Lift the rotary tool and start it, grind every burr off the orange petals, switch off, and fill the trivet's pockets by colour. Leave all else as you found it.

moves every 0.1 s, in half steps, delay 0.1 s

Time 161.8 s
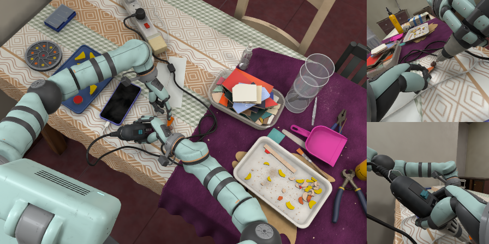C564 R490768368419558508486467593027t512515605i517557607m502551605e563728283 L502786395480592467405491531000t528434579i524408602m505467554e429740378

hold
hold
hold
R500494500
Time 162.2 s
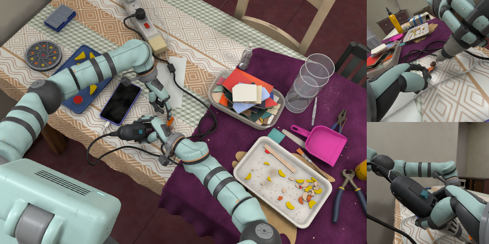C564 R490768368419558508486467593027t512515605i517557607m502551605e563728283 L502786395480592467405491531000t528434579i524408602m505467554e429740378

hold
R501496502
hold
hold
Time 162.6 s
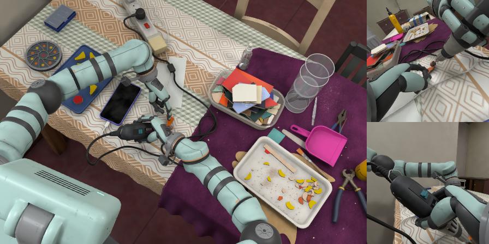C564 R490768368419558508486467593027t512515605i517557607m502551605e563727283 L502786395480592467405491531000t528434579i524408602m505467554e429740378

hold
Li494517504
hold
R501496502
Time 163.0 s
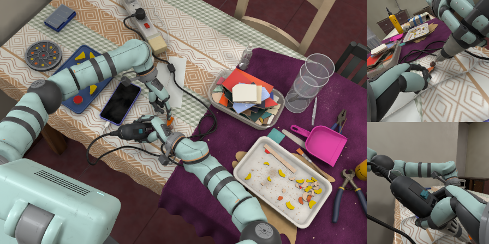C564 R490768368419558508486467593027t512515605i517557607m502551605e563727283 L502786395480592467405491531000t528434579i524409602m505467554e429740378

hold
hold
Li494516504
hold
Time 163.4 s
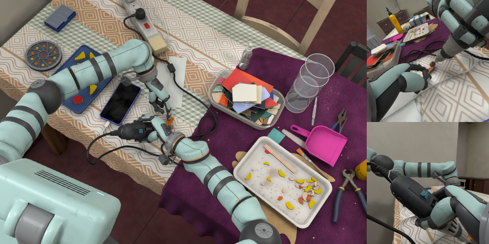C564 R490768368419558508486467593027t512515605i517557607m502551605e563727284 L502786395480592467405491531000t528434579i524409602m505467554e429740378

hold
hold
Li494515504
hold
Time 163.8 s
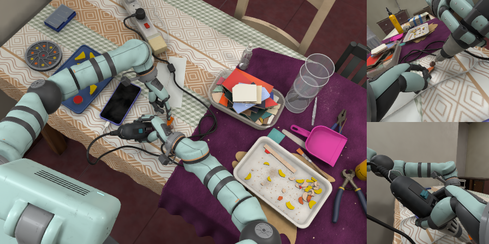C564 R490768368419558508486467593027t512515605i517557607m502551605e563727284 L502786395480592467405491531000t528434579i524408602m505467554e429740378

R503496500
hold
Li494514503
R502496499500498500500
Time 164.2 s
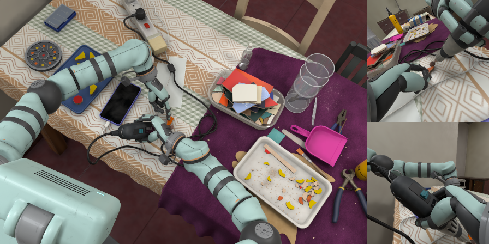C564 R490768368419558508486467593027t512515605i517557607m502551605e563727284 L502786395480592467405491531000t528434579i524408603m505467554e429740378

hold
R502496499500498500500
R503496497500498500500 Li493515503
R503498497500496500500
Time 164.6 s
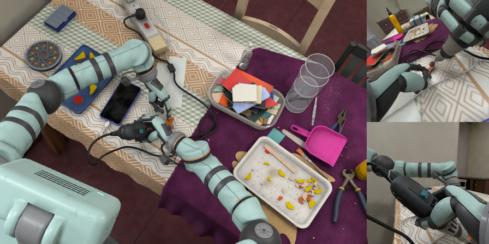C564 R491768368419558507484467593027t512515605i517557607m502551605e563727283 L502786395480592467405491531000t528434579i524408602m505467554e429740378

hold
R502496499
R502496499500498500500
R502496499 Li494514503
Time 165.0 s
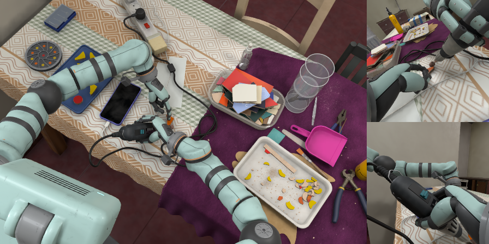C564 R491768368419558506483466593027t512515605i517557607m502551605e563727284 L502786395480592467405491531000t528434579i524408602m505467554e429740378

R502496499500498500500
hold
R502496499499498498500
hold
